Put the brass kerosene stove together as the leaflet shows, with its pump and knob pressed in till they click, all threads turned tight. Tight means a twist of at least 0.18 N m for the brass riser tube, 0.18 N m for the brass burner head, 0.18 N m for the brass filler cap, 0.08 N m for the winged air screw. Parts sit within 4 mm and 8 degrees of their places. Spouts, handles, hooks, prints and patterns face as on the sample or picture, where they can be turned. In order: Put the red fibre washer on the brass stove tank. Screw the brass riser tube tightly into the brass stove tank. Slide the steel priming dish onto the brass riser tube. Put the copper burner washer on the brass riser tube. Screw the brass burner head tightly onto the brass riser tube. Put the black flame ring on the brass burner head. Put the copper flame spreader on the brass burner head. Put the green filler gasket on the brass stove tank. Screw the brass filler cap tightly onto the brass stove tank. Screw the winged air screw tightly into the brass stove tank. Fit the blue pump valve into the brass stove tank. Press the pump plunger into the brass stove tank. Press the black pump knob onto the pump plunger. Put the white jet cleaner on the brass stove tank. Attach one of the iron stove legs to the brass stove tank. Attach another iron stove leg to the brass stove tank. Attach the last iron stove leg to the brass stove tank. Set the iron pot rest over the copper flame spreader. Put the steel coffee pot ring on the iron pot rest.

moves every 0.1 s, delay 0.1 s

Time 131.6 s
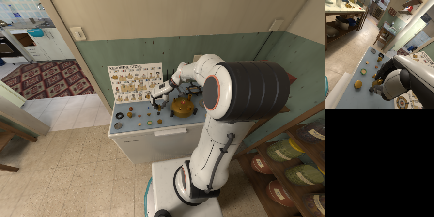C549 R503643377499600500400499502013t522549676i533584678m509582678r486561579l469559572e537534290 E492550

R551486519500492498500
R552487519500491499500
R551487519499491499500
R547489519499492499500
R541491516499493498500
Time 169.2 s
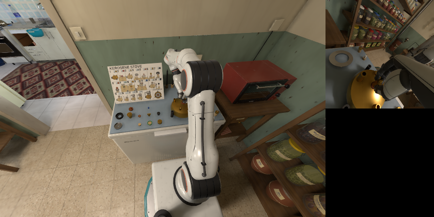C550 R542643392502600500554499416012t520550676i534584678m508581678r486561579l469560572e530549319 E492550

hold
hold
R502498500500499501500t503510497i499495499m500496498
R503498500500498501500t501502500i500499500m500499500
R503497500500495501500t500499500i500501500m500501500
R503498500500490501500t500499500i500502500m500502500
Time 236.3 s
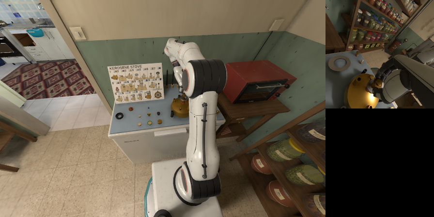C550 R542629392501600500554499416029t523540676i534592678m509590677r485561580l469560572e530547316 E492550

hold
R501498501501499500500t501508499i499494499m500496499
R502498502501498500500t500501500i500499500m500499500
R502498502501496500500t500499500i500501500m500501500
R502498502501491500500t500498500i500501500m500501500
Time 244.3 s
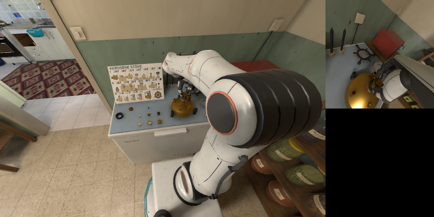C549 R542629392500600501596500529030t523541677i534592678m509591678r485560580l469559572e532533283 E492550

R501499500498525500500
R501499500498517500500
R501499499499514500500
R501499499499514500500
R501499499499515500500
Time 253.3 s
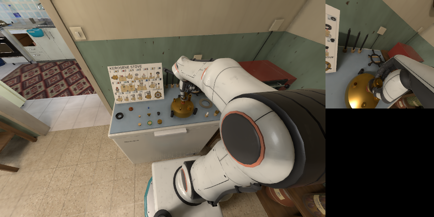C550 R542630392500600500565500576029t522540676i535591679m509591678r486560580l469560572e536531267 E492550

R501498498500514500500
R501498498499524500500
R501498499499536499500
R501499500499542499500
R501498499499543499500
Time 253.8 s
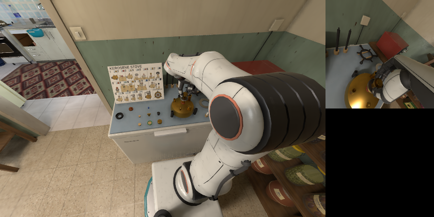C550 R542630392500600500592500538029t522540676i535590679m509591678r486560580l469560572e533532280 E492550

R501498499499544500500
R501498499499544500500
R501498499498543500500
R501498499498543500500
R501498499499543500500
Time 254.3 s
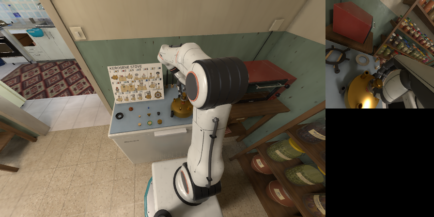C550 R542630392501600500590499457029t522540676i535590679m509591678r486560580l469560572e529540305 E492550

R501498499499542500500
R501498499499531501500
R501498499500518501500
hold
R501498498500502500500t502514497i498490497m500495498r499501499
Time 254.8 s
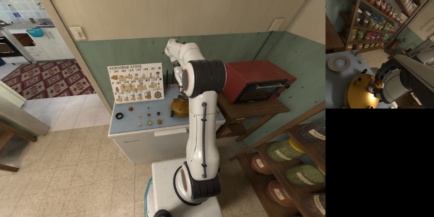C550 R543630392501600500553499415029t521540676i535590679m509591678r486560580l469560572e531547316 E492550

Rt502511498i498492497m500496498
Rt502512498i498491497
Rt502511498i498493498
R501497499500499501500t501505499i500497499m500499499
R501496499500498501500t500500499i500501500m500501500
R501496499500496501500t500499500i500501500m500501500
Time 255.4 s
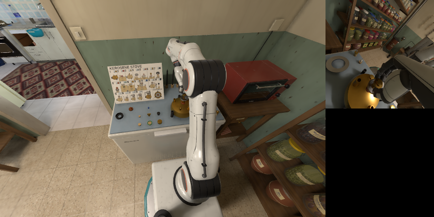C550 R543630392500600499553499415031t521538677i534590678m509591678r485561579l469560572e531547316 E492550

R501497499500492500500t500499500i500502500m500502500
R501499499500476500500t500498500i500502500m500502500
R500500499500458500500t500496500i500506500m500506500r500499502l500499501
R499499498501449500500t500490500i500511500m500509500r500498506l501498505
R500499498501448500500t500493500i499509500r500498505l501498504
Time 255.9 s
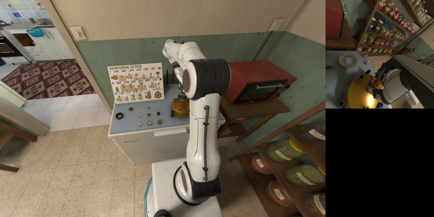C550 R543629392500600499585500448040t521534677i534595678m509596678r485560580l468559573e529540303 E492550

R500499498501449500500t500498500r500498509l501498508
R500499498501448500500r500500506l500499505
R500498498502449500500r500500505l500500504
R500499498502451501500r500500503l501500502
R500499498502455501500r500500503l501500502
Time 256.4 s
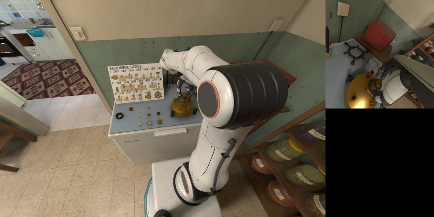C549 R542629392500600499591501541051t521531677i534602678m509602678r486559590l469557581e534531276 E492550

R500499498502460500500l501500502
R500499498501463501500r500499502l501500502
R501499499501470501500l501499501
R502499500502476501500r500499501l501499501
R501499499502479501500
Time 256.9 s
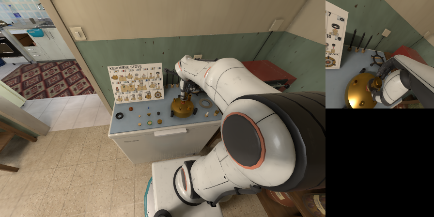C549 R542629392500600498545502589050t521531677i533602678m509602678r486557593l470556584e536531262 E492550

R501499499501480501500
R500499499501480501500
R501499500501480501500
R501499500501481501500
R501500500500481501500
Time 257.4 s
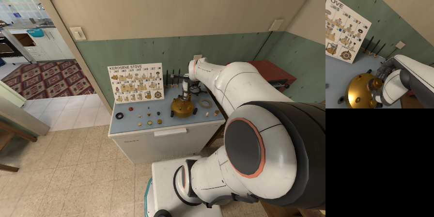C549 R542629392500600499509501600050t521531677i533602678m509602678r486557594l470556584e535531261 E492550

R500500500500481501500
R500499500500481501500
R500499500500479501500
R501499500500477501500
R501500500500475501500
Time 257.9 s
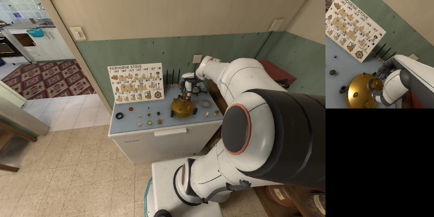C549 R543629392501600499471501596050t521531677i533602678m509602678r486557594l470556584e536531267 E492550

R501500500500475502500
R501500500500472502500
R501500500500467501500
R500500500500462501500
R500501499499458501500
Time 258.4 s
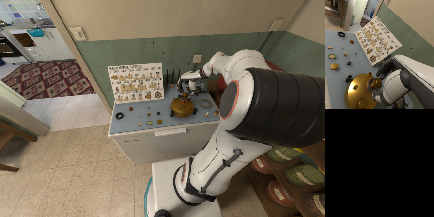C549 R543629392501600500425501566050t521531677i533602678m509602678r486557594l470556584e541533282 E492550

R501501499498454501500
R501501500498451501500
R500500500498451501500
R500500500498461501500
R500500500498476500500
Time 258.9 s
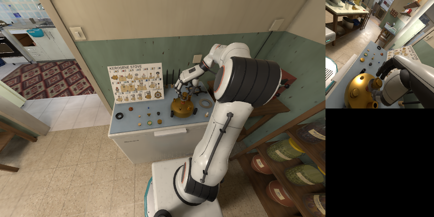C550 R543629392500600501401500485050t521531677i533602678m509602678r486557594l470556584e547541306 E492550

R500500499498488500500
hold
hold
hold
hold
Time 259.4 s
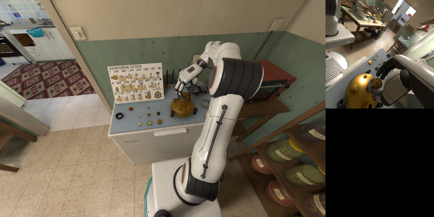C550 R543629392500600500405500469050t521531677i533602678m509602678r486557594l470556584e547543309 E492550

R499501499500501499500t500505500i500495500m500496500
R498502499500502499500t500506500i500493500m500495500
R498501498500502499500m500495500
Rt500505500i500493500m500495500
R500499499500501500500t500504500i500493500m500495500
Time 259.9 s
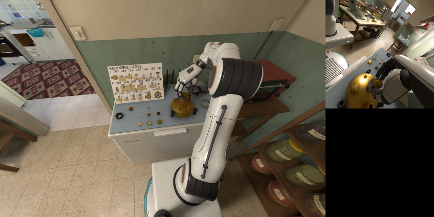C550 R542630392501600499404501471039t521536677i533596678m509597678r486557594l470556584e547543309 E492550

R500499499500502500500t500504500i500493500m500495500
R500499499500504500500t500499500i500497500m500495500
R500499499500508500500i500499499m500495500
R501499499501522500500t500503500i500496499m500499500
R501499498501536500500t501510498i499494498m500498498r500500499l500500499
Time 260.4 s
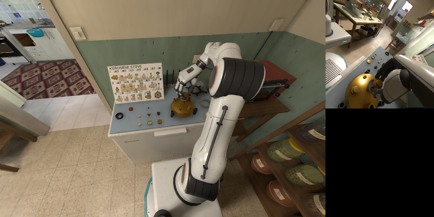C550 R542630392501600498402501482033t521537677i534591679m509591678r486557594l470556584e547541305 E492550

R501499497501543500500t501516497i499491498m500496498r500500496l500500496
R501499498501544500500t502518495i498489497m500492497l501501496
R501498499502545499500r500500496l501501496
R500499498502544499500t503517496r500500496l501501496
R500498498502539499500r500501496
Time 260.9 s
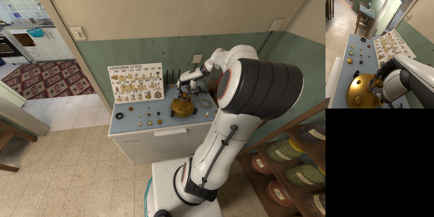C549 R542630392501600497419502558029t520540677i534590678m509591678r486557589l470556580e541533282 E492550

R500498498502536499500r500501496l501501497
R500499498502532499500m499492497r500501496l500501497
R500499498502527499500
R501499498501525499500t504517496r500501496l500501497
R501499498500523498500
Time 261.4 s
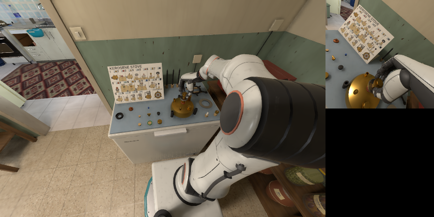C549 R542630392500600499467501594029t520540677i534590678m509592678r486558583l469558575e536531267 E492550

R500499498500522498500
R500499498501521499500t503516496i498488497r499502498l500501499
R501499498501520499500
R501499498500519499500
R500499498500519499500
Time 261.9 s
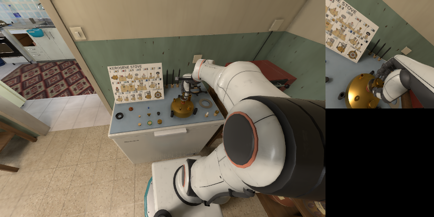C549 R542630392500600500506500600029t522541677i534590679m508592678r486560580l469560573e535531261 E492550

R500499498500520499500
R500499498499521499500
R501499498499521499500
R500499498499523499500
R500499498499528499500
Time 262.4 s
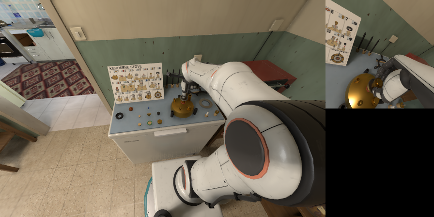C550 R542630392499600500543500590029t522541677i535591679m508592678r486560580l469560573e536531262 E492550

R500499499499533498500
R500499499499538498500
R500499499499542499500t501516496r500501499
R500499499499543499500
R500499499499544499500
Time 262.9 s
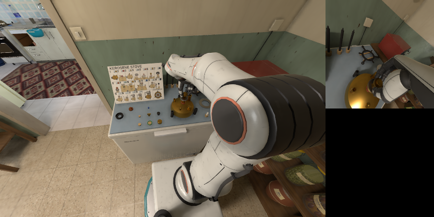C550 R542630392500600501590500543029t522540677i535590679m508591678r486560580l469560572e533532279 E492550

R500499499499544499500
R500499499499544500500
R500499499498544500500
R500499499498543500500
R500499499499544500500
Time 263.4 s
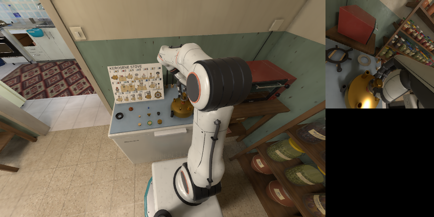C550 R542630392501600500593499462029t522540677i535590679m508591678r486561579l469560572e529540304 E492550

R501498499500543500500
R500499499499535501500
R500499499499522501500
R500498499500511501500
hold
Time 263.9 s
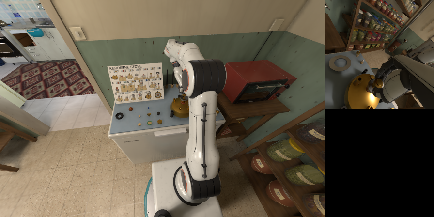C550 R542630392502600500554499416029t522540677i535590679m508591678r486561579l469560572e530547316 E492550

hold
R500498498500498501500t500511497i498492498m500495498
R501498498500497501500t500503499i499498499m500498499
R501497498500495501500t500499500i500501500m500501500
R500497499500490500500t500499500i500502500m500502500
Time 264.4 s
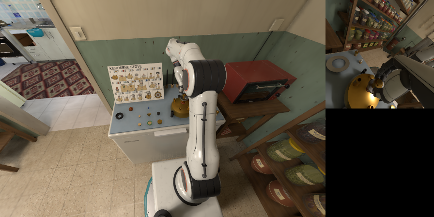C550 R543630392501600500554499416031t522539677i534590679m508591678r486561579l469560572e531546315 E492550

R500498499500474500500t500499500i500502500m500503500
R500499498500458500500t500498500i500502500m500503500
R500499498501450500500t500495500i500507500m500506500r500499502l500499502
R500499498501447500500t499491499i500511499m500509500r500499505l501497504
R500499499501447500500t500494500i499508499m500507500r500498505l502496506
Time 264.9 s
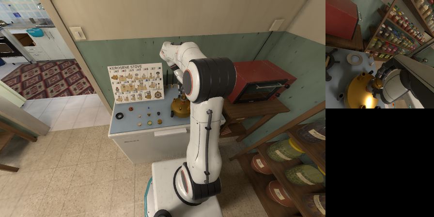C550 R543630392500600499594500467041t522535677i534596679m508597678r486560581l469559573e529537297 E492550

R500499499501448500500t500497500r500498509l500499506
R500499498501450500500r500499506l500499504
R501498498501451500500t500501500r500500505
R501498498502454501500r500500503l501500502
R500499498502458501500r500500503l501500502
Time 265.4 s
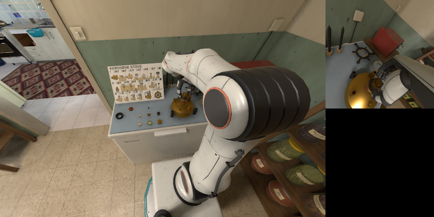C549 R542630392500600498582501557051t522530677i533602678m508603678r486558590l469556580e535531271 E492550

R500499498502463501500l501500502
R501499499502471500500r500499502l500500502
R501499499502477500500l500500502
R501499499501479501500
R501499499501480501500
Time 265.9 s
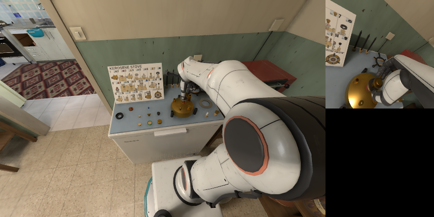C549 R542630392500600499537501593051t522531677i533602678m508603678r486557594l469556584e536531261 E492550

R501499500501480501500
R501499500501480501500
R501499500500480501500
R501499500500481501500
R501499500501481501500
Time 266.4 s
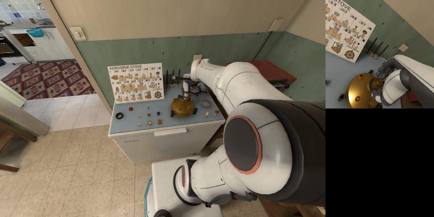C549 R542629392501600499500501600051t522531677i533602678m508603678r486557594l469556584e535531262 E492550

R501500500501481501500
R500500500500478501500
R500500500500476501500
R501499500500475501500
R501499500500475501500
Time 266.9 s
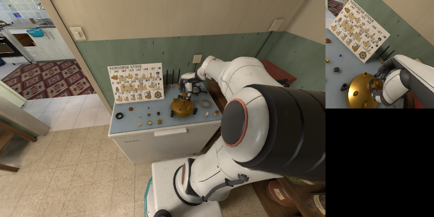C549 R542630392501600500461501592051t522531677i533602678m508603678r486557594l469556584e537531270 E492550

R501500500500471501500
R501501499499465501500
R502501500499461501500
R502500500499457501500
R501500500499453501500
